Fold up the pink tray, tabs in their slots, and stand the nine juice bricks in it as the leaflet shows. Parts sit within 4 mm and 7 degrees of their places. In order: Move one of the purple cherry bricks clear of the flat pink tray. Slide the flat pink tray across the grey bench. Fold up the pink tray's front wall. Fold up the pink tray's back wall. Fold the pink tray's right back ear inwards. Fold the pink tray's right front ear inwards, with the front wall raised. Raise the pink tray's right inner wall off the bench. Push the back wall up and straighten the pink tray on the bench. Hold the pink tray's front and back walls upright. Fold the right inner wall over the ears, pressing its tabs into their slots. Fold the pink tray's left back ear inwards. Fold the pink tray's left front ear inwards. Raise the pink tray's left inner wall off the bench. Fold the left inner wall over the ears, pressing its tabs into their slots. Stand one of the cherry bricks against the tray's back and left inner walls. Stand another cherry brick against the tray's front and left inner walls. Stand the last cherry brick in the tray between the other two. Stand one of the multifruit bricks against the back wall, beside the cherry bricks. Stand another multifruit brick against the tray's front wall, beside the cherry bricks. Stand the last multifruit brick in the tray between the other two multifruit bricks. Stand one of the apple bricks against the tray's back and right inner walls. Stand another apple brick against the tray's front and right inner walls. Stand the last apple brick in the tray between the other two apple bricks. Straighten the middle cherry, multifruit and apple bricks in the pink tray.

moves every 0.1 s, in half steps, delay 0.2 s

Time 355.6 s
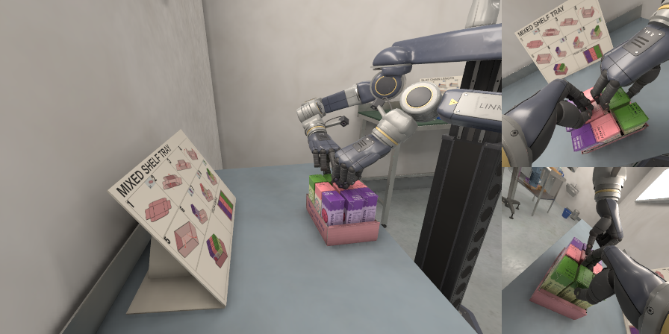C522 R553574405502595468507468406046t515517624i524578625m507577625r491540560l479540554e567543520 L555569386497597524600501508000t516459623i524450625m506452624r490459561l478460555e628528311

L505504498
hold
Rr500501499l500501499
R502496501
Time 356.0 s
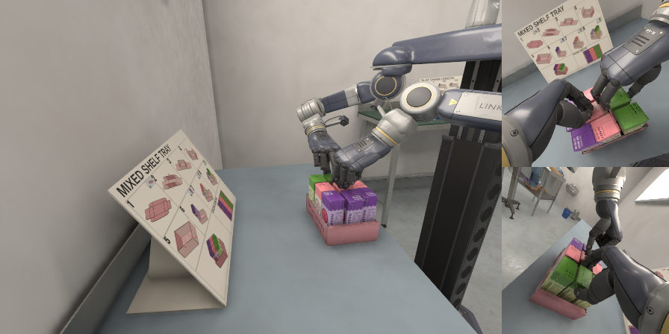C522 R553574405503595468507468406045t515517624i524577625m507577625r490540558l479541552e567543520 L555569386497597524600501508000t516459623i524450625m506452624r490459561l478460555e628528311

R504494502502500501500
Rm499495499r500501499 Lt500497500
R504498502502500501500
R503500503
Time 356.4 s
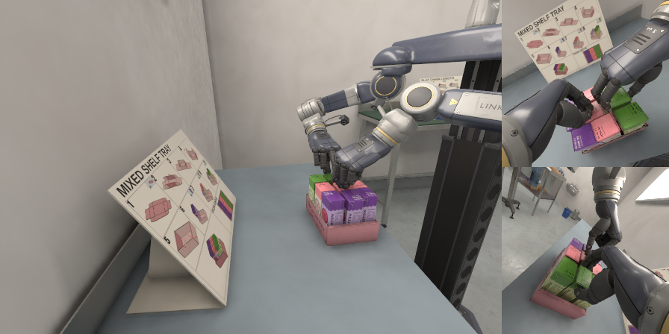C522 R553573405502595468507468405045t515517624i524577625m507576625r490541557l478542551e567542520 L555569386497597524600501508000t516459623i524450625m506452624r490459561l478460555e628528311

R502502501r500502499 Lt500497499
R503504499
R502506501
hold
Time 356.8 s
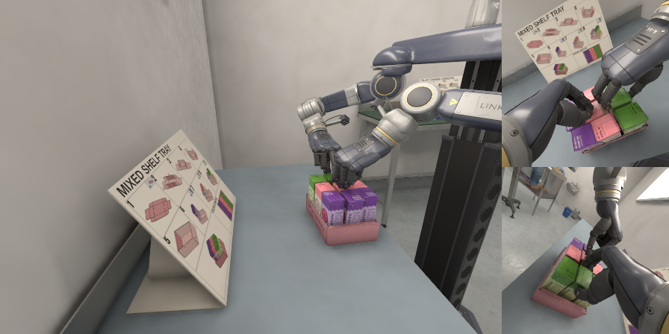C522 R553573405502595469507469405045t515517624i524577625m506576625r490543556l478542551e567542520 L555569386497597524600501508000t516459624i524450625m506452624r490459561l478460555e628528311

hold
R502500501
R502496501
R501492498503498499500
R501492498504500500500e487480495
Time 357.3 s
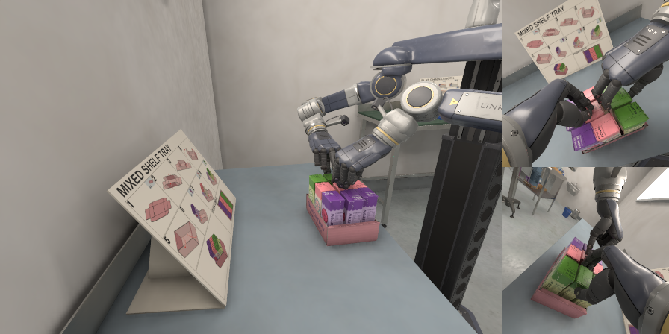C522 R553574405502595469507469405045t515518624i524577625m506577625r490543556l478542551e567542520 L555569386497597524600501508000t516459624i524450625m506451624r490459561l478460555e628528311

R503492499506500502500
R503494497508500501500
hold
hold
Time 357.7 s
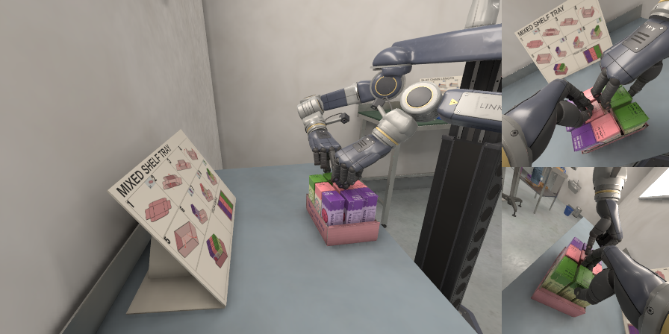C522 R553573405502596471507471404045t515517624i524577625m506577625r490543556l478542551e565539519 L555569386497597524600501508000t516459624i524450625m506452624r490459561l478460555e628528311

hold
R504498500504500502500
R504498500510500502500
R503496497513500501500
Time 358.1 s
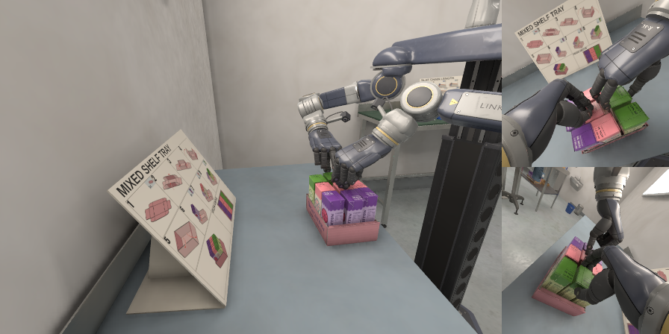C522 R553572405502597474507474404045t515518624i524577625m506577625r490543556l478542551e564537518 L555569386497597524600501508000t516459624i524450625m506452624r490459561l478460555e628528311

R501496498511500500500
R503498499506500500500
hold
hold
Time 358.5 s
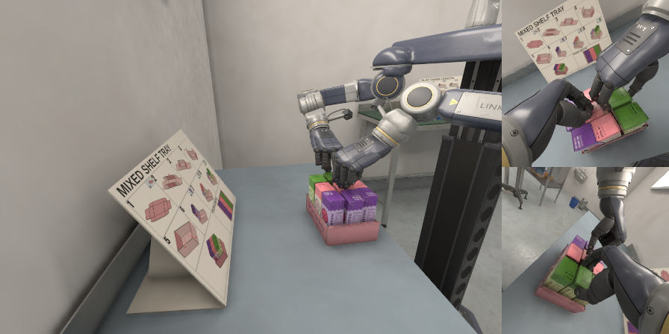C522 R553572405502598482507482402044t515518624i524577625m506576625r490543556l478542551e561532516 L555569386497597524600501508000t516459624i524450625m506452624r490459561l478460555e628528311

hold
R502500501
R502504501
R502506501
R503504499
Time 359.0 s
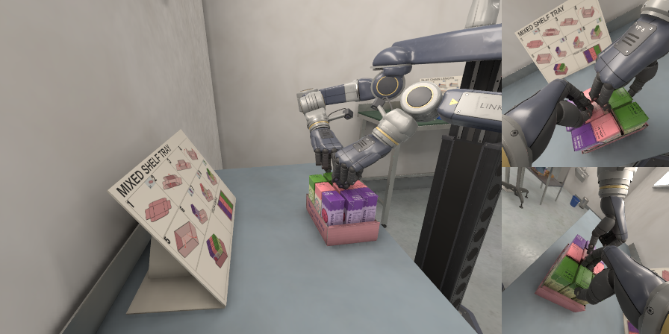C522 R553573405501599483507483402044t515518624i524577625m506576625r490543556l478542551e561532516 L555569386497597524600501508000t516459624i524450625m506452624r490459561l478460555e628528311

R503504499
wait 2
R503502499t500506499i499498500m500498499
R502500501t499500500i500499500m500499500
Rt500498500i500502500m500502500
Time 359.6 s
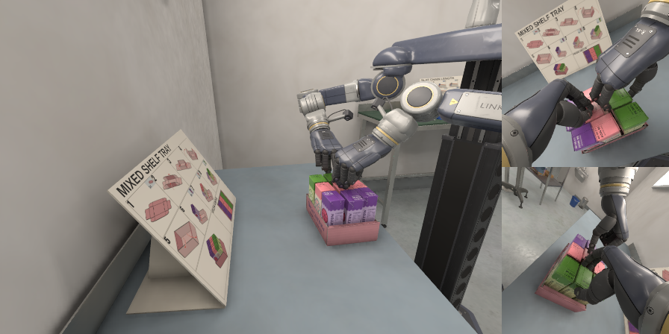C522 R553573405501598482507482402044t515518624i524577625m506576625r490543556l478542551e561532516 L555569386497597524600501508000t516459624i524450625m506452624r490459561l478460555e628528311

R501496498t500497500i500503500m500503500
R503488499
R503480499t500499500i500501500
R503466503r500499501l500500501e496480498
R502454510r500498504l501498503e498472504
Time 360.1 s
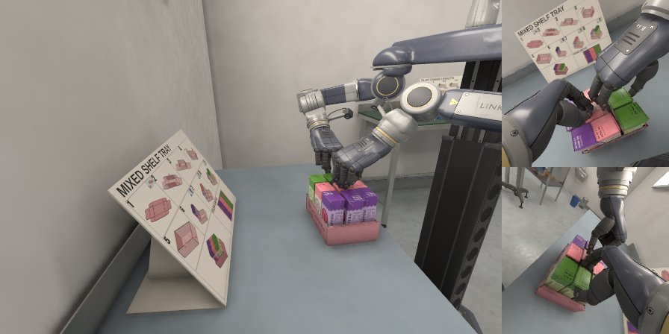C522 R553572405501598483507483402050t515514624i524579625m506579625r490543556l478542551e561532516 L555569386497597524600501508000t516459624i524450625m506452624r490459561l478460555e628528311

R499442523r500499503l501498505e506470516 L503506503
R497438538r500498506l500499503e516474528 L503506508
R498442551r500499504l500500502 L502504510
R498450562r500500504l500500502 L502504510
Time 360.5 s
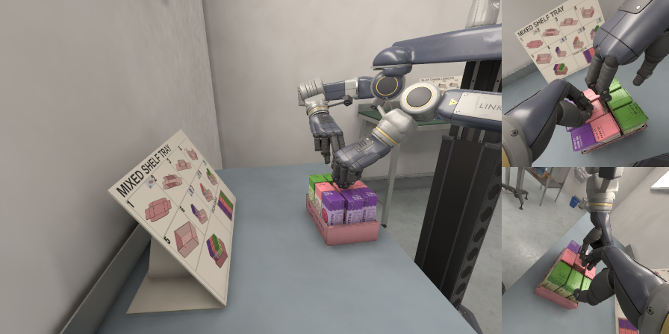C522 R553561409501599483507483402051t515514624i524579625m506579625r490542559l479540555e561526518 L555569387497597524600501508000t516459624i524450625m506452624r490459561l478460555e628528311

R497460568r499500503 L503504508
R496470568l500500502e541500541 L503500503
R497480555r500500502l500500502 L504494500
R500488537r500500501 L504484495
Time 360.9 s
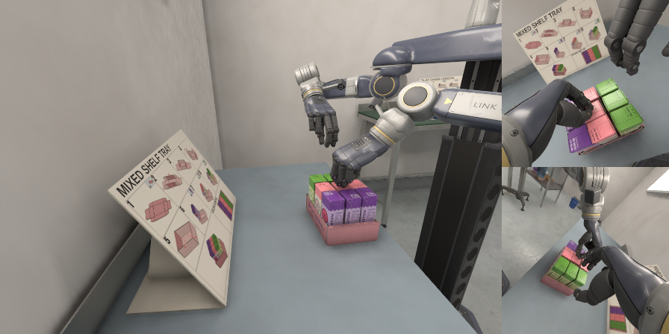C522 R552550423501598482507482402051t515514624i524579625m506579625r490541564l478540557e569524527 L554569389497597524600501508000t516459624i524450625m506451624r490459561l478460555e626528312

R501494518 L504470480
R502498505l501499501 L504462460
L507468442
L509476432e555490473
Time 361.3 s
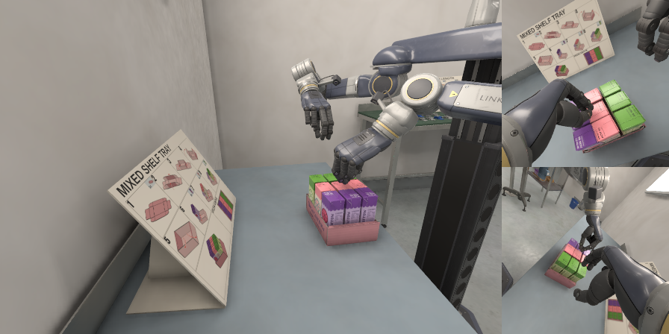C522 R551548430501598482507482402051t515514624i524579625m506579625r490541566l478540559e575525532 L555564386497597524600501508000t516459624i524450625m506451625r490459561l478460555e627526312

L508486434e550494480
L507492442e543502485
L504496465
hold
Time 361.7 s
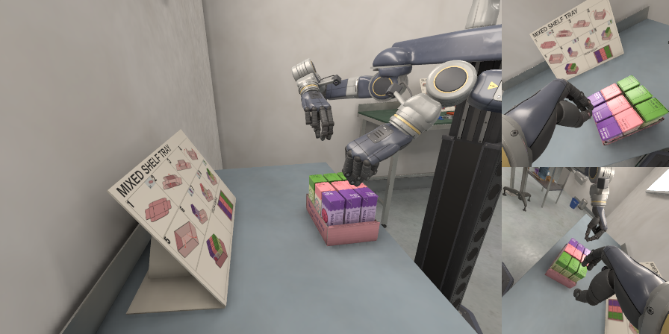C522 R551548430501599483507483402051t515514624i524579625m506579625r490541566l479539560e574526532 L556560372497597524600501508000t516459624i524450625m506451625r490459561l478460555e638524306

hold
hold
L508522497t501497499
L512544492
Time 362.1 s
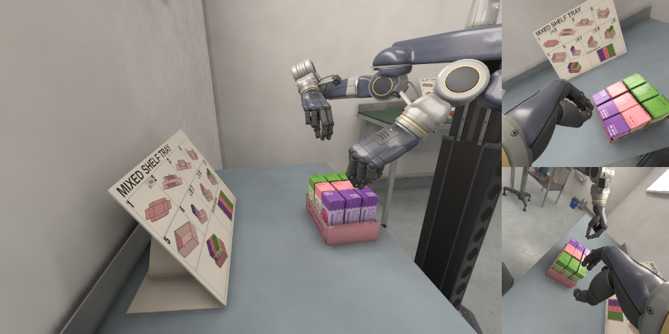C522 R551548430501599483507483402051t515514624i524579625m506579625r490541566l479539560e574525532 L556560369498597524600501508000t516459624i524450625m506451625r490459561l478460555e641525305

L511556494
L506558496e512532503
L504558502e507530505
L503556503e504530506
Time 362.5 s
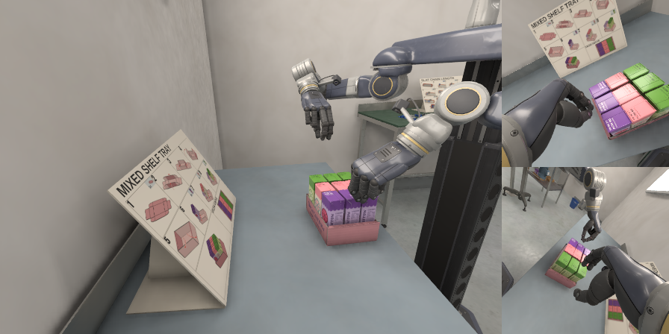C522 R551548430501599483507483402051t515514624i524579625m506579625r490541566l479539560e574525532 L558570368497597524600501508000t516459623i524450625m506451625r490459561l478460555e644530305

L503546503e501526507
L501534503e500520506
L501528503e500516504
L503526503
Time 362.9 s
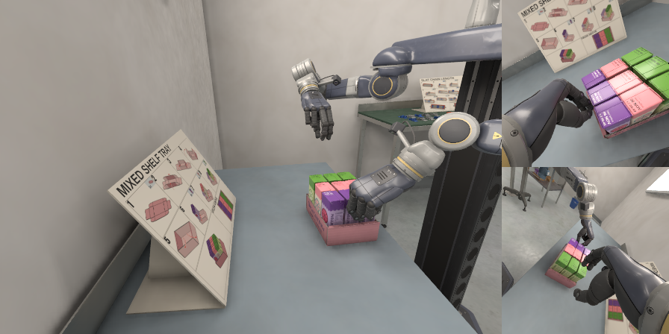C522 R551548430501599483507483402051t515514624i524579625m506579625r490541566l479539560e574525532 L558581368498597524600501508000t516459623i524450625m506451625r490459561l478460555e646536306

L502514505
L501504507
hold
L502498505
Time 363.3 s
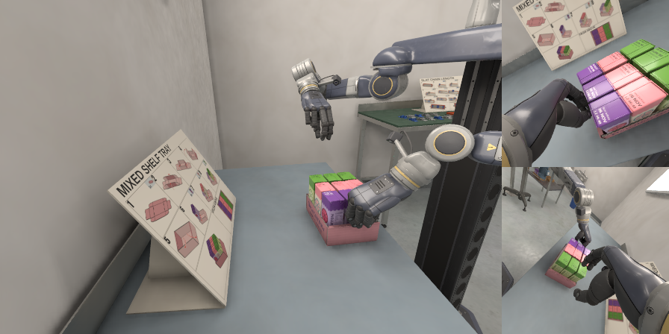C522 R551548430501599483507483402051t515514624i524579625m506579625r490541566l479539560e574525532 L558586369497597524600501508000t516459623i524450625m506451625r490459561l478460555e646540307

L502498505
L501498507
hold
hold
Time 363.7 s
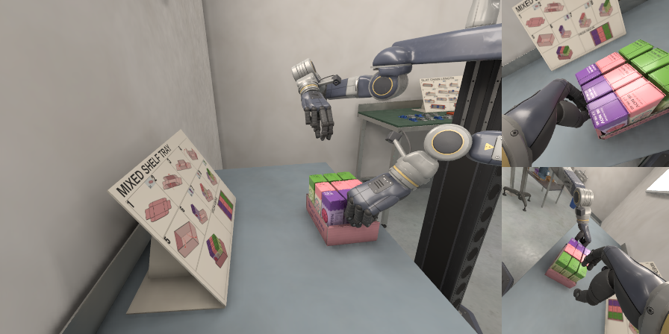C522 R551548430501599483507483402051t515514624i524579625m506579625r490541566l479539560e574525532 L558586370497597524600501508000t516459623i524450625m506451625r490459561l478460555e645540307

L503500497
L503500493
L503498493
L502498494
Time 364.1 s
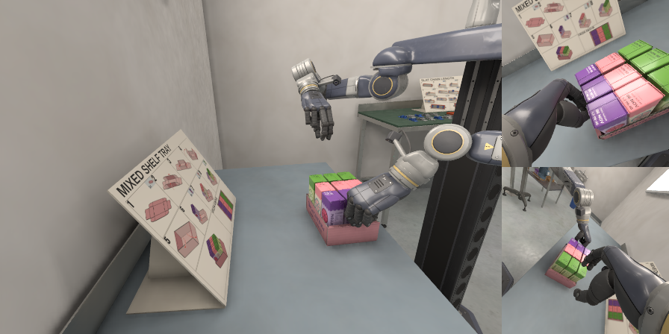C522 R551548430501599483507483402051t515514624i524579625m506579625r490541566l479539560e574525532 L558586370497597524600501508000t516459623i524450625m506451625r490459561l478460555e645540308

L502500496
hold
hold
hold
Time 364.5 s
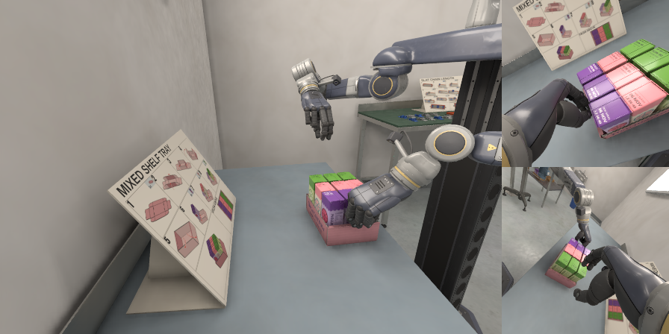C522 R551548430501599483507483402051t515514624i524579625m506579625r490541566l479539560e574525532 L558586369497597524600501508000t516459623i524450625m506451625r490459561l478460555e646540307

Rt500493500i500507500m501507500 L502472496t501500500i500499500m500498500
L503444493t500511502i501488502m501486502r500500502l500500502
L505428489t500524501i501479501m501474501r500499503e495456491
Rm500502500 L503424488t500526500i500474500m500473500r500499503e498450488
L503438493501508503500r500500502l500500502
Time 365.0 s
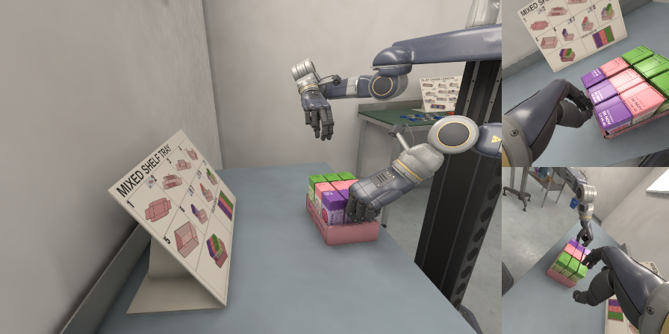C522 R551548430501599483507483402061t515509624i524585625m506585625r490541566l479539560e574525532 L558580368497597524600501508000t516461624i524446626m506447625r490459561l478460555e646537306

L503458499500516504500t499508500i499490499
L499478502501524507500t499503500r500501501
R502500496 L500490506501530509500r500501501
R504512480 L501494509501532509500
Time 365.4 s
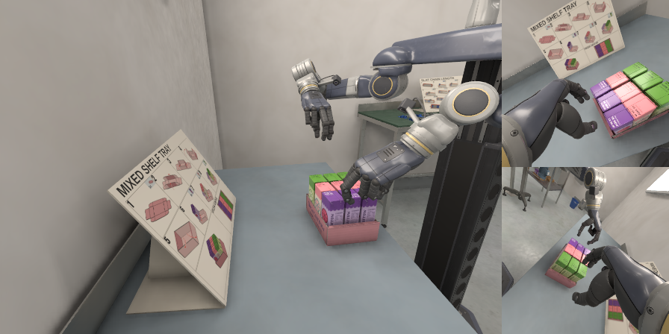C522 R551548430501599483507483402064t515507624i524586625m507586625r490541566l479539560e574525532 L558566366497597524600502502050t516486624i524421626m506420625r490458564l478460558e647529305

R505526461497500501500e477504477 L501496507502534512500r500501501l501501501
R508536445e470508472 L500496506502534512500
R509542437496500500500e465510464 L499494508500534511500r500500501
R509542437 L501494509500536511500
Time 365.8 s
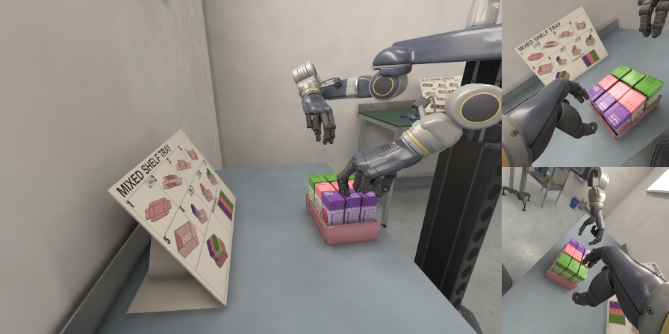C522 R551551426501598482507482402064t515507624i524586625m507586625r490541566l479539560e572526530 L558565368496597526597510478052t515487624i524420626m506420625r490460565l478460558e649533305

R508540440496500500500 L501496509502534510500e491518507
R507538453 L501494509502534510500
R506538470 L502494510500534511500
R505536478 L501494509500534511500
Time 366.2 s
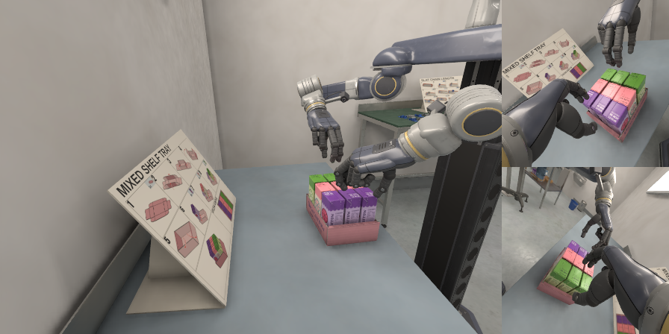C522 R553560413502598480508480402064t515507624i524586625m507586625r490541566l479539560e564528521 L557564369496596527588516456052t515487624i524420626m506420625r490460566l478461559e648537306

R505534483 L501496509500534511500
R501524492 L501496509500534511500
R501514498 L501494509500534511500e471506512
R502508501 L500494511501534509500e469502511
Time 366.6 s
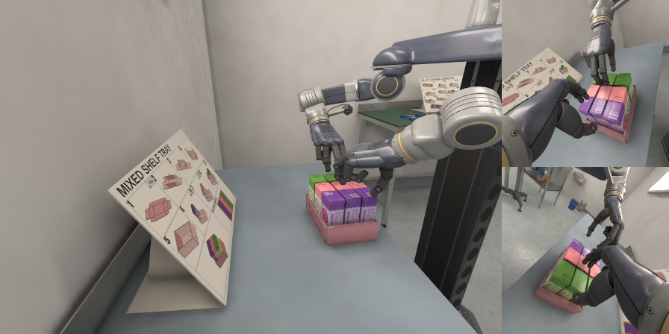C522 R553569405502598479508479402064t515507624i524586625m507586625r490541566l479539560e562533517 L557563371495596529570524433052t515487624i524420626m506420625r490460566l478461559e644542308

R503504503 L501494509501534509500e469502511
R502502505 L501496509502534512500e467500512
R501502507 L499496508502534512500e466500514
R500502511 L499494508500534511500
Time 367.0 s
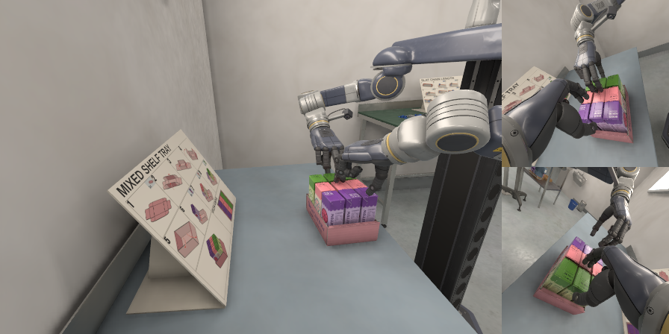C522 R553572405501598479508479403065t515507624i524586625m507587625r490541566l479539560e562534517 L556562373496595531548529417052t515487624i524420626m506420625r490460566l478461559e638543311

R501500513m500498501 L501494509501534509500
R501500513 L501494509501532509500
R502500512m499497500 L499496508501528509500
R503502508m499496500 L500498504500518504500
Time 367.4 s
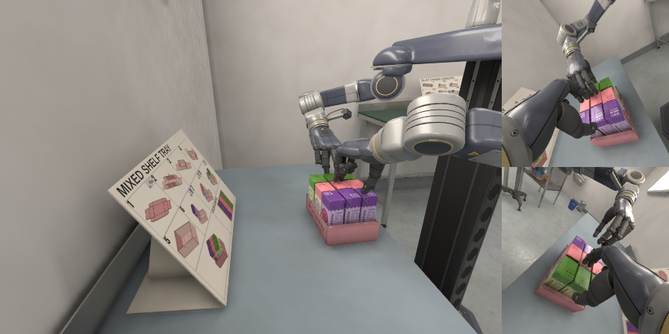C522 R553572407501598479508479403065t515507624i524586625m507588625r490541566l479539560e563535519 L556561375496595532525532409052t515487624i524420626m506420625r490460566l478461559e631543314

L502498501499506502500
hold
hold
R502500494
